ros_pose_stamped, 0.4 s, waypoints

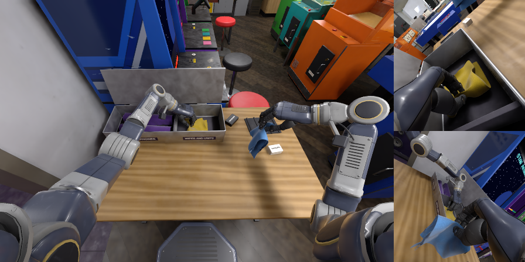R 442 -242 233, 17 33 -93, 43 82 37, 0, tips 17 43 122, 20 59 125, 4 57 125, -12 53 122, -27 55 109. L 626 42 35, 0 -11 -99, -6 99 -11, 0, tips 18 -43 122, 21 -59 125, 4 -57 124, -13 -54 122, -28 -56 109. Base. Head 0 52. Camera 109 -1 644, 61 0 -79, 0 -100 0
right_pose: {position: {x: 0.4417, y: -0.2416, z: 0.2326}, orientation: {x: 0.234, y: 0.954, z: 0.185, w: 0.045}}
right_gripper: {position: 0.0003}
right_thumb: {thumb_x: 0.0165, thumb_y: 0.0429, thumb_z: 0.1224}
right_index: {index_x: 0.0204, index_y: 0.0589, index_z: 0.1254}
right_middle: {middle_x: 0.0036, middle_y: 0.0575, middle_z: 0.1247}
right_ring: {ring_x: -0.0124, ring_y: 0.0526, ring_z: 0.1222}
right_little: {little_x: -0.0275, little_y: 0.0546, little_z: 0.1090}
left_pose: {position: {x: 0.6261, y: 0.0424, z: 0.0348}, orientation: {x: 0.028, y: -0.998, z: 0.054, w: 0.000}}
left_gripper: {position: 0.0000}
left_thumb: {thumb_x: 0.0184, thumb_y: -0.0432, thumb_z: 0.1219}
left_index: {index_x: 0.0213, index_y: -0.0587, index_z: 0.1249}
left_middle: {middle_x: 0.0041, middle_y: -0.0565, middle_z: 0.1240}
left_ring: {ring_x: -0.0129, ring_y: -0.0536, ring_z: 0.1220}
left_little: {little_x: -0.0281, little_y: -0.0558, little_z: 0.1094}
base: {forward: 0.0000, left: 0.0000, turn_left: 0.000}
head: {pan: -0.001, tilt: 0.908}

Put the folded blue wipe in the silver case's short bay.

right_pose: {position: {x: 0.4417, y: -0.2417, z: 0.2326}, orientation: {x: 0.235, y: 0.953, z: 0.185, w: 0.047}}
right_gripper: {position: 0.0000}
right_thumb: {thumb_x: 0.0178, thumb_y: 0.0600, thumb_z: 0.1147}
right_index: {index_x: 0.0203, index_y: 0.0466, index_z: 0.1210}
right_middle: {middle_x: 0.0043, middle_y: 0.0522, middle_z: 0.1228}
right_ring: {ring_x: -0.0123, ring_y: 0.0522, ring_z: 0.1221}
right_little: {little_x: -0.0273, little_y: 0.0551, little_z: 0.1090}
left_pose: {position: {x: 0.6261, y: 0.0424, z: 0.0308}, orientation: {x: 0.028, y: -0.998, z: 0.058, w: 0.000}}
left_thumb: {thumb_x: 0.0176, thumb_y: -0.0583, thumb_z: 0.1150}
left_index: {index_x: 0.0199, index_y: -0.0469, index_z: 0.1207}
left_middle: {middle_x: 0.0043, middle_y: -0.0537, middle_z: 0.1227}
left_ring: {ring_x: -0.0129, ring_y: -0.0551, ring_z: 0.1218}
left_little: {little_x: -0.0280, little_y: -0.0557, little_z: 0.1094}
base: {forward: 0.0004, left: 0.0008, turn_left: 0.000}
head: {pan: -0.007, tilt: 0.908}
